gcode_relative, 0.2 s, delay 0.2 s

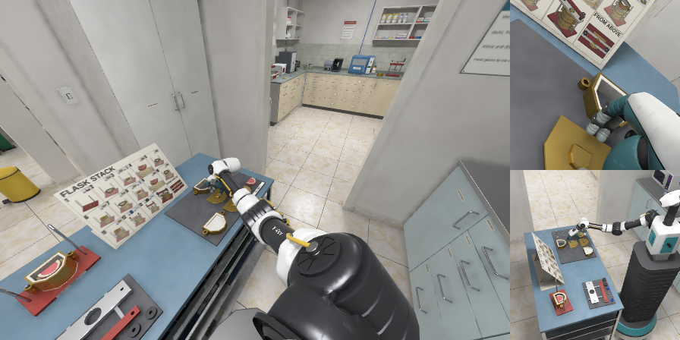R 609 -435 912, 0 0 -100, 99 16 0, 38, tips 15 20 124, 24 74 125, 6 74 126, -10 40 66, -22 39 60. Base. Head -51 38. Camera 48 -72 1558, 50 -61 -62, -77 -63 0

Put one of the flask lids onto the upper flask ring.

G91 G1 X0.5 Y0.1 Z-10.7 A0.1 B0.1 C0.2 S38.2
